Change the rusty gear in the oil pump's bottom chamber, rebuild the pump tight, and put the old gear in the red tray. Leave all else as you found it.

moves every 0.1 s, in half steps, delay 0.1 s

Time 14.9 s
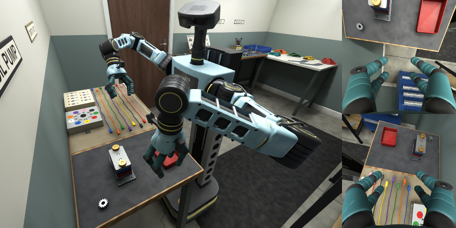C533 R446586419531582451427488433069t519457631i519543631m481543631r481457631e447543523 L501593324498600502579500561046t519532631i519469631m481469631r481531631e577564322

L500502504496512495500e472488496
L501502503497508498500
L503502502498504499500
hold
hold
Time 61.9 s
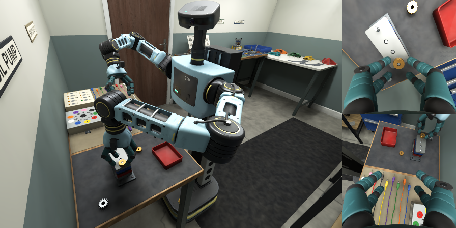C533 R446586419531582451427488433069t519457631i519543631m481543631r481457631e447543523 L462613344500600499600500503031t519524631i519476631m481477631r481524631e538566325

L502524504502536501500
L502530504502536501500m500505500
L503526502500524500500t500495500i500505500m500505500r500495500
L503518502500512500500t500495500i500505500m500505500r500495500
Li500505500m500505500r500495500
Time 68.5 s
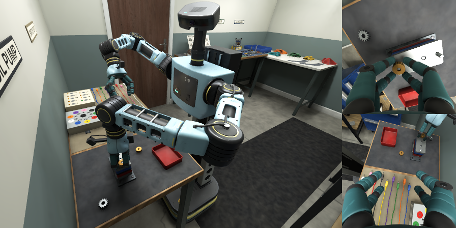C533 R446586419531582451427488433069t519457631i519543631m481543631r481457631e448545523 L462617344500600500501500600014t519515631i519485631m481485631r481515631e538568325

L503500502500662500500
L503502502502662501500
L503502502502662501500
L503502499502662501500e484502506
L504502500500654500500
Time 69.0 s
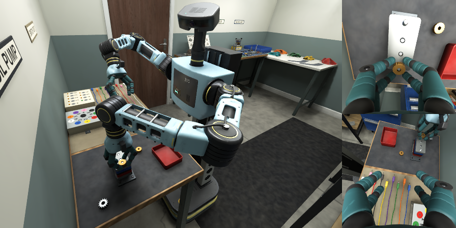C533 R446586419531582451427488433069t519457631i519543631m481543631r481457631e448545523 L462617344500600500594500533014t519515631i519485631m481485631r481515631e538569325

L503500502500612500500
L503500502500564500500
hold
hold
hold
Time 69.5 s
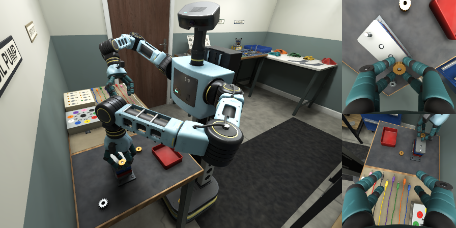C533 R446586419531582451427488433069t519457631i519543631m481543631r481457631e448544523 L462617344500600500599500484014t519515631i519485631m481485631r481515631e538568325

hold
Lt500495500i500505500m500505500r500496500
hold
Lt500495500i500505500r500496500
L503502502500498500500t500495500i500505500m500505500r500496500
L503502502500494500500t500495500i500505500m500505500r500496500
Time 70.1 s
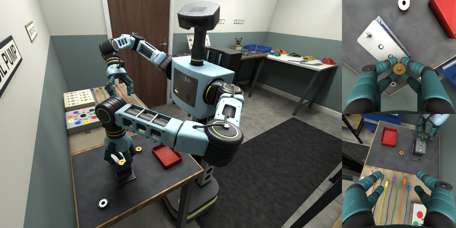C533 R446586419531582451427488433069t519457631i519543631m481543631r481457631e448544523 L462617344500600500599500484005t519510631i519489631m481490631r481511631e538568325

L503502502500484500500t500495500i500505500m500505500r500495500
L503502502500444500500t500496500i500505500m500499500r500495500
L503500502500400500500r500495500
L503500502500364500500t500493497i500509496m500511496r500491496
L502502501500348500500t500486493i500518490m500521490r500483491
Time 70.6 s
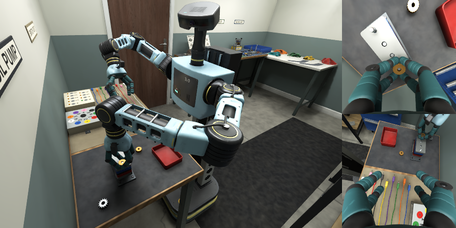C533 R446586419531582451427488433069t519457631i519543631m481543631r481457631e448544523 L462617344500600500598499518000t519507632i519493632m481490632r481507632e538569325

L502502501500340500500t500481490i500525485m500528485r500477486
L503500502500338500500e487496506
L502500504498338499500m500524486
L502500504498338499500
L502500504498338499500t499484491
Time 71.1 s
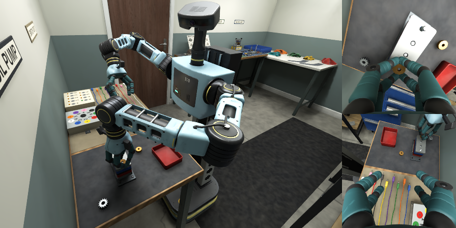C533 R446586419531582451427488433069t519457631i519543631m481543631r481457631e448544523 L462617344500600501529499596000t519505631i519495631m481495631r481506631e538568325

L502500504500338500500
L502500501500338500500
L502500501500336500500
L502500501500336500500
L501500503498336499500e483496508
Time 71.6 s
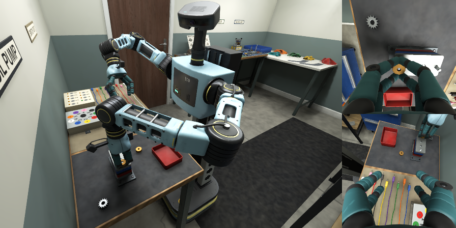C533 R446586419531582451427488433069t519457631i519543631m481543631r481457631e447544523 L462617344500600501420500560000t519505631i519495631m481495631r481505631e538568325

L501500503498338499500
L502500501498338499500
L503500502500338500500
L503500502500338500500
L503500502500338500500
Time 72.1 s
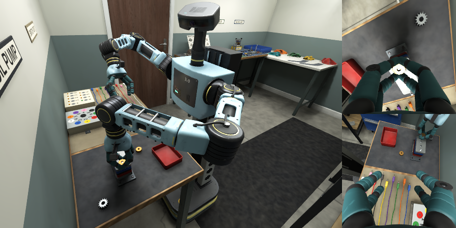C533 R446586419531582451427488433069t519457631i519543631m481543631r481457631e448544523 L462617344500600500407500464000t519505631i519495631m481495631r481505631e538567325

L502500501500338500500
L501500503500338500500
L501500503500336500500e480494509
L501500503500336500500
L502500501500336500500
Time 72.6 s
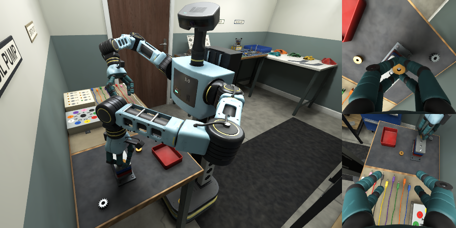C533 R446586419531582451427488433069t519457631i519543631m481543631r481457631e448545523 L462617344500600500491500400000t519505631i519495631m481495631r481506631e538566325

L502500501500338500500
L502500501500346500500
L503500502500388500500
L503500502500434500500
hold
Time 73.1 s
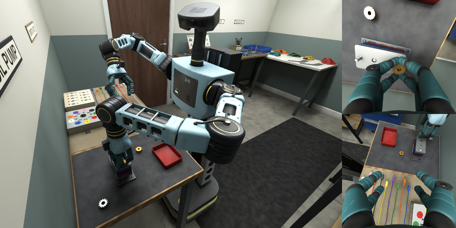C533 R446586419531582451427488433069t519457631i519543631m481543631r481457631e448545522 L462617344500600500578500437000t519505631i519495631m481495631r481506631e538566325

Lt500488494i500517491m500517491r500485492
hold
hold
L503500502500506500500i500517491m500516491
L503500502500520500500t499493496i500511494m500511494r500490494
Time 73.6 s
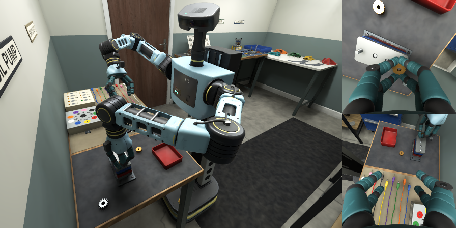C533 R446586419531582451427488433069t519457631i519543631m481543631r481457631e448545523 L462617344500600500582500443000t519505631i519495631m481495631r481506631e538566325

L503500502500560500500t499502498i500500498m500499498r500500498
L503500502500604500500t499509500i500492500m500491500r500507500
L503500502500638500500i500491500r500508500
L502500501500652500500t500507501i500491501m500491501r500507501
L502500501500658500500
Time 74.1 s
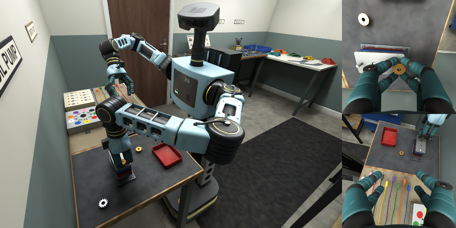C533 R446586419531582451427488433069t519457631i519543631m481543631r481457631e448545523 L462617344500600500529500404011t518513631i519487631m481487631r481513631e538567325

L502502501500660500500i500498500m500498500r500501500e484502506
L503502502500662500500
L503502502500662500500i500501500
L503502502500662500500
L503500502502662501500
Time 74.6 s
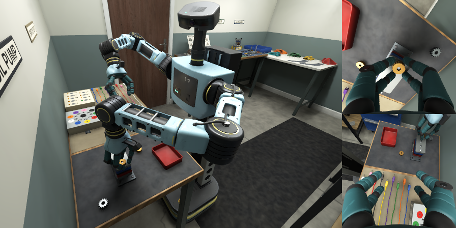C533 R446586419531582451427488433069t519457631i519543631m481543631r481457631e448544523 L462617344500600500436500423014t519515631i519485631m481485631r481514631e538567325

L503500502502662501500
L503500502501662503500
L504500500499662502500
L504502500499662502500
L503502502500662500500
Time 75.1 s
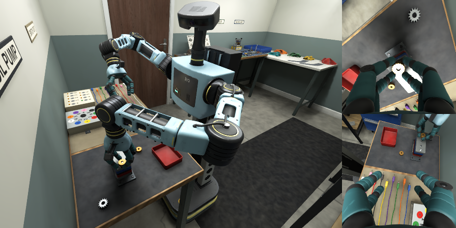C533 R446586419531582451427488433069t519457631i519543631m481543631r481457631e448544523 L462617344500600500403500524013t519515631i519485631m481485631r481514631e538568325

L503502502500662500500e480500509
L503500502500662500500
L503500502502662501500
L504500500502662501500
L504500500502662501500
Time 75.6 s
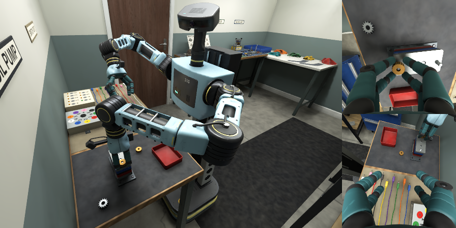C533 R446586419531582451427488433069t519457631i519543631m481543631r481457631e448545523 L462617345500600500489500599013t519515631i519485631m481485631r481514631e538568325

L504502500500662500500
L502502501500662500500
L502502501500662500500e484502506
L502500501502662501500
L503500502502662501500
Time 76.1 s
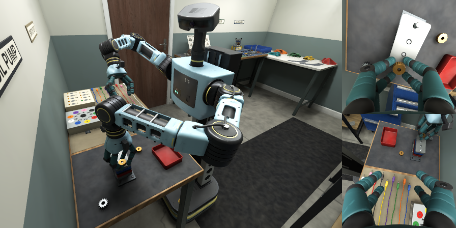C533 R446586419531582451427488433069t519457631i519543631m481543631r481457631e448544523 L462617344500600500585500553013t519515631i519485631m481485631r481514631e538568325

L503502502502654501500
L503502502499614502500
hold
hold
L503500502500508500500
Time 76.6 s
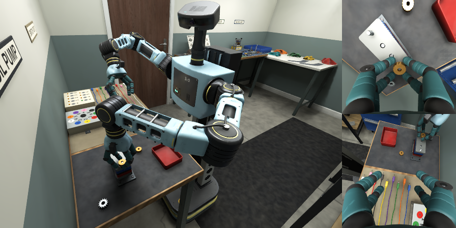C533 R446586419531582451427488433069t519457631i519543631m481543631r481457631e447544523 L462617344500600500599500486013t519515631i519485631m481485631r481514631e538569325

hold
hold
Lt500494500i500506500m500504501r500496501
hold
Lm500504500r500496500
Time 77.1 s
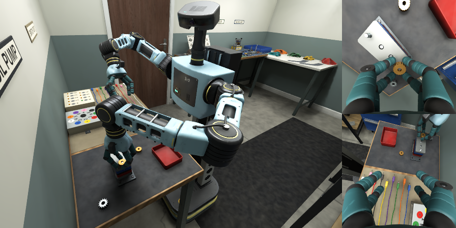C533 R446586419531582451427488433069t519457631i519543631m481543631r481457631e447544523 L462617345500600500599500484004t519510631i519490631m481488632r481512632e538569325

L504500500500498500500t500494500i500506500m500506500r500494500
L504500500500494500500t500494500i500506500m500506500r500494500
L503500502500484500500r500494500
L503502502500444500500t500495498i500506497m500506497r500493497
L502502501500400500500t500489495i500515493m500514493r500485493
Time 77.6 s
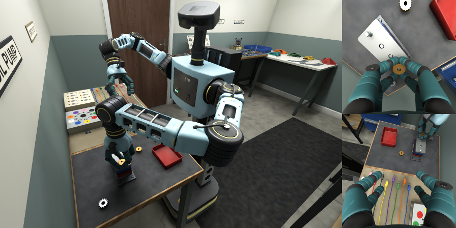C533 R446586419531582451427488433069t519457631i519543631m481543631r481457631e447544523 L462617344500600500600500494000t519506632i519493632m481492632r481508632e538569325

L502502501500364500500t500487493i500519490m500518490r500481490
Re491498480 L503500502500348500500t499486493i500521489m500519490r500481490e483498508
L503500502500340500500t499485492i500522488m500521489r500479488
L502500504500338500500t499484491i500524486m500523487r500478487
L502500504500338500500t499483491i500525485r500477486
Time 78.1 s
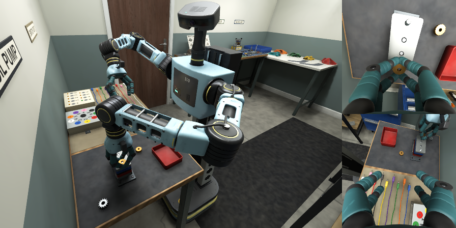C533 R446586419531582451427488433069t519457631i519543631m481543631r481457631e448544523 L462617344500600500550500587000t519505631i519495631m481494631r481505631e538568325

L502500504500338500500
L502500504500338500500
L502500504500338500500e484500506
L501500503500338500500
L501500503500338500500
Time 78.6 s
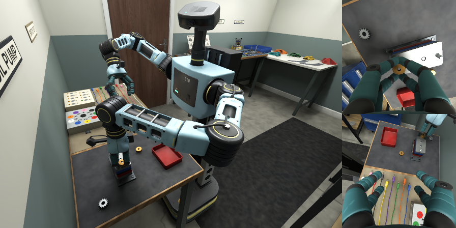C533 R446586419531582451427488433069t519457631i519543631m481543631r481457631e448543523 L462617344500600501454500589000t519505631i519495631m481494631r481505631e538568325

L502500501500338500500
L502500501500336500500
L502500501500336500500e480496509
L501500503500338500500
L501500503500338500500
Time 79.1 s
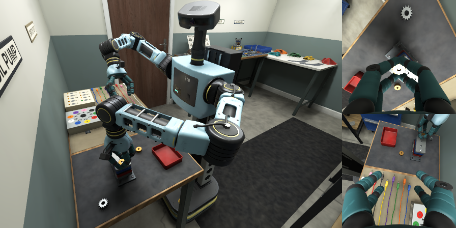C533 R446586419531582451427488433069t519457631i519543631m481543631r481457631e448544523 L462617344500600500400500497000t519505631i519495631m481494631r481505631e538567325

L501500503501338498500
L503500502501338498500
L503500502500338500500
L502500504500338500500
L502500504500338500500
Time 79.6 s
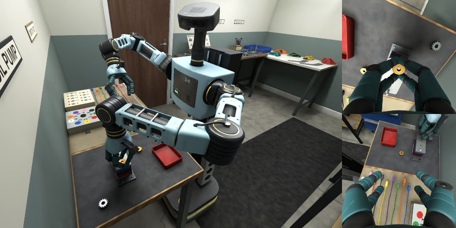C533 R446586419531582451427488433069t519457631i519543631m481543631r481457631e448544522 L462617344500600500458500409000t519505631i519495631m481494631r481505631e538567325

L501500503500336500500e480494509
L501500503500336500500
L502500501500338500500
L502500501500346500500
L502500501500388500500
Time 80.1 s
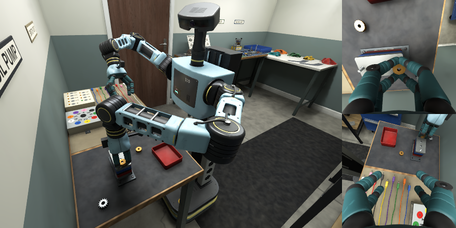C533 R446586419531582451427488433069t519457631i519543631m481543631r481457631e448544522 L462617344500600500562500422000t519505631i519495631m481494631r481505631e538566325

L502500501500434500500
hold
hold
hold
hold
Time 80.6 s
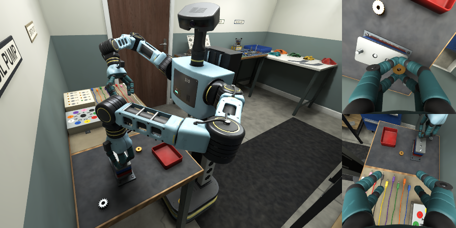C533 R446586419531582451427488433069t519457631i519543631m481543631r481457631e448544522 L462617344500600500582500443000t519505631i519495631m481494631r481505631e538566325

L503500502500506500500
L503500502500520500500t500490494i500517490m500516491r500484491
L503500502500560500500t500501498i500503497m500502497r500498497
L503500502500604500500t500509500i500492500m500492500r500508500
L503500502500638500500t499509500i500491500m500491501r500509500
L503500502500654500500t499507501i500491501
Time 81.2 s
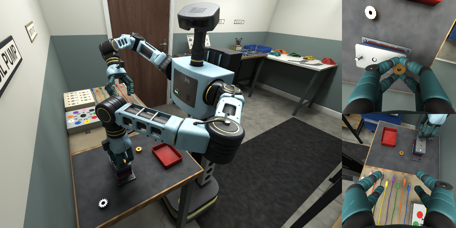C533 R446586419531582451427488433069t519457631i519543631m481543631r481457631e448544523 L462617344500600500549500413006t519511631i519490631m481490630r481511631e538566325

L503500502500660500500i500494500m500494501r500505500
L502502501502662501500i500498500m500498500r500502500
L502502501502662501500m500499500e484502506
L503502502500662500500
L503500502499662502500
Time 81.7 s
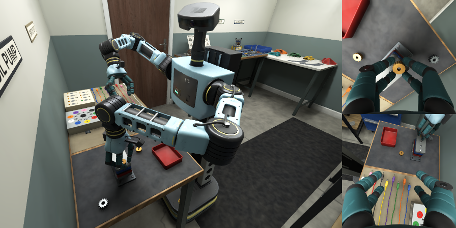C533 R446586419531582451427488433069t519457631i519543631m481543631r481457631e448544523 L462617344500600501444501417014t518515631i519485631m481485631r481515631e538567325

L503500502499662502500
L503500502500660500500
L503502502500660500500
L503502502500662500500
L504500500502662501500
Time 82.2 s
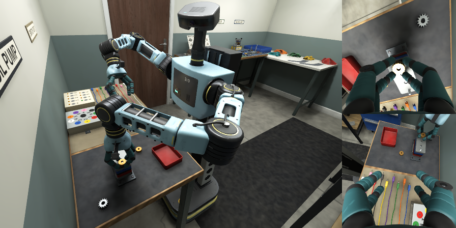C533 R446586419531582451427488433069t519457631i519543631m481543631r481457631e448544523 L462617345500600500400500502013t518515631i519485631m481485631r481515631e538568325

L504500500502662501500
L504500500502662501500e487502506
L503502502501662503500
L503500502499662502500
L503500502499662502500
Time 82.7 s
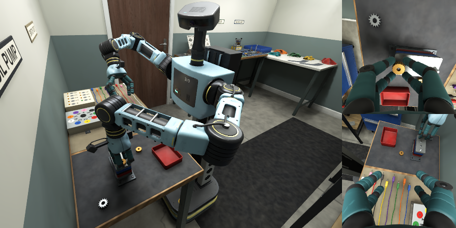C533 R446586419531582451427488433069t519457631i519543631m481543631r481457631e448544523 L462617344500600500468500595013t518515631i519485631m481485631r481515631e538568325

L503500502500662500500
L503502502500662500500
L502502501500662500500
L503502499500662500500
L504502500500662500500e487500506
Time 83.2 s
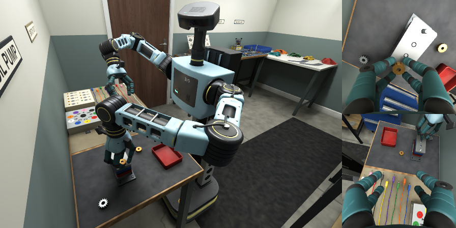C533 R446586419531582451427488433069t519457631i519543631m481543631r481457631e448544523 L462617345500600500563500578013t518515631i519485631m481485631r481515631e538569325

L504500500500662500500
L503500502500654500500
L503500502500612500500
L503502502500564500500
hold
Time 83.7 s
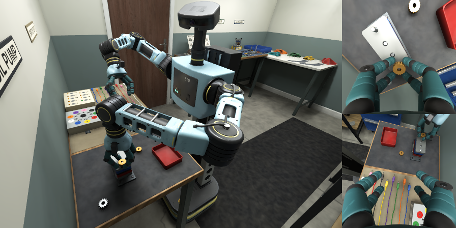C533 R446586419531582451427488433069t519457631i519543631m481543631r481457631e448544523 L462617344500600500599500488013t518515631i519485631m481485631r481515631e538568325

hold
hold
hold
L502500501t500495500i500505500m500505500r500496500
hold
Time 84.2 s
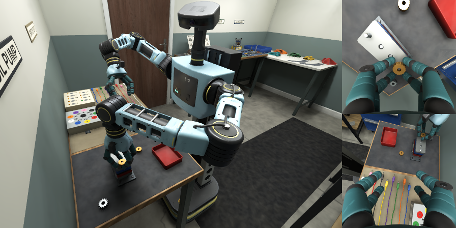C533 R446586419531582451427488433069t519457631i519543631m481543631r481457631e448544523 L462617344500600500599500484012t518514631i519486631m481486631r481514631e538568325

L502500501500498500500t500495500i500505500m500505500r500496500
Lt500494500i500505500m500505500r500496500
L503500502500496500500t500494500i500505500m500505500r500496500
L503502502500486500500i500505500m500505500r500495500
L503502502500444500500i500504500m500505500r500495500
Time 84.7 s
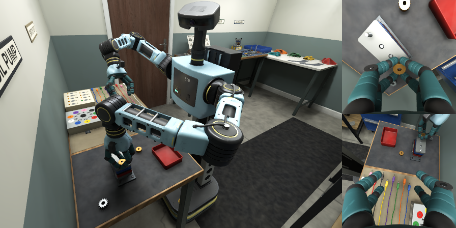C533 R446586419531582451427488433069t519457631i519543631m481543631r481457631e448544523 L462617344500600500599500487000t519507632i519492631m481492632r481510631e538568325

L503502502500398500500t500497499r500494500
L503502502500362500500t500492496i500510495m500510495r500491496
L503502502500346500500t500487494i500517492m500517491r500485492
L503502502500340500500t500483492i500522488m500523487r500480488
L503500502500340500500t500482490i500524485m500525485r500477486e484500506
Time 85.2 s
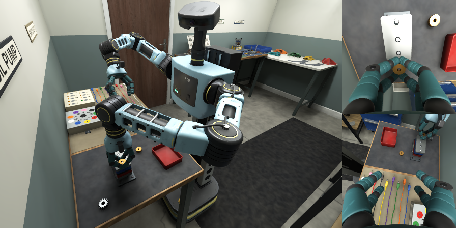C533 R446586419531582451427488433069t519457631i519543631m481543631r481457631e448544523 L462617344501600500575499566000t519505631i519495631m481494631r481506631e538569325

Re490502482 L502500504500338500500r500478487
L501500503499338502500e483494508
L501500503499338502500
L501500503500338500500t499484491i500524486
L502500501500338500500
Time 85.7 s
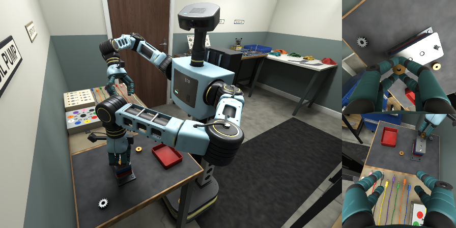C533 R446586419531582451427488433069t519457631i519543631m481543631r481457631e448545522 L462617344500600500474500597000t519505631i519494631m481495631r481505630e538568325

L502500501500338500500
L502500501500338500500
L501500503500338500500
L501500503500338500500
L501500503500336500500
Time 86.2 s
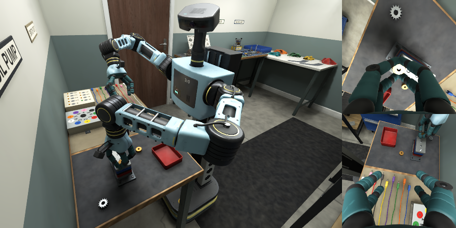C533 R446586419531582451427488433069t519457631i519543631m481543631r481457631e448545522 L462617344500600500402500520000t519504631i519494631m481495631r481505630e538568325

L503500502500336500500
L503500502500338500500e481496507
L503500502500338500500
L501500503500338500500
L501500503500338500500
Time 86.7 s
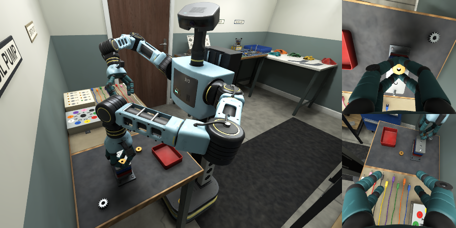C533 R446586419531582451427488433069t519457631i519543631m481543631r481457631e448544523 L462617344500600500448500414000t519505631i519494631m481495631r481505630e538567325

L501500503501338498500
L501500503501338498500
L502500501500338500500
L503500502500338500500e487496506
L503500502500346500500
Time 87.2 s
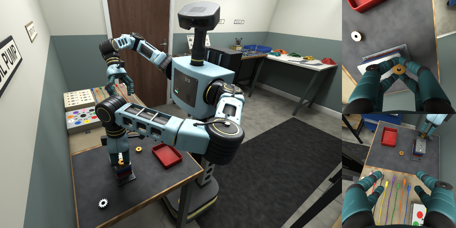C533 R446586419531582451427488433069t519457631i519543631m481543631r481457631e448544523 L462617344500600500554500416000t519505631i519495631m481495631r481505630e538567325

L502500501500386500500
L502500501500434500500
hold
hold
hold
